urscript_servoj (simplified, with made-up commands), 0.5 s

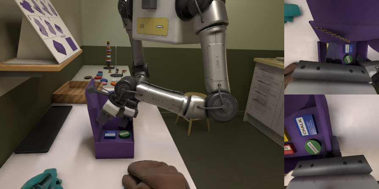R joints -19 6 -47 107 -30 -86 81, 207 -45 36, 29 -19 -94, -56 -83 0, 9. L joints 5 26 -43 118 22 -68 7, 377 64 150, 38 -43 -82, -70 -72 6, 0. Torso joints 493. Base. Camera 703 710 507, -60 -73 -33, -78 62 4
right: servoj([-0.3378, 0.1016, -0.8139, 1.8757, -0.5240, -1.5079, 1.4150])
right: rq_move(230)
left: servoj([0.0878, 0.4515, -0.7461, 2.0649, 0.3890, -1.1826, 0.1166])
left: rq_move(255)
set_torso([0.493])
set_base([0.000, 0.000, 0.0000])

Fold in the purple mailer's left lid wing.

right: servoj([-0.3362, 0.1036, -0.8200, 1.8742, -0.5288, -1.5023, 1.4115])
right: rq_move(233)
left: servoj([0.1367, 0.5405, -0.7673, 2.0722, 0.5510, -1.1958, 0.0008])
